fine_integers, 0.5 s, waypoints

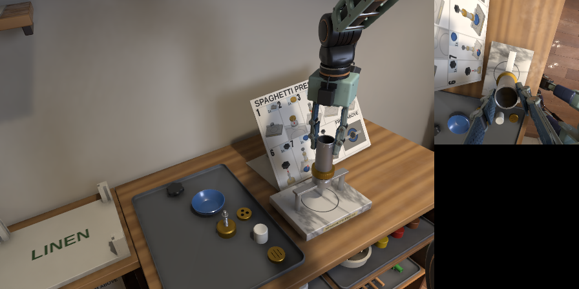R 475 -220 224, 0 0 -100, -89 -46 0, 43. Base. Camera 1 288 679, 76 -33 -55, -46 -88 -10
47504,-21996,22353,-26782,16387,95,4307,0,0,0

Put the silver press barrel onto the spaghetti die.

47553,-22008,21099,-26785,16382,87,3409,4,2,0
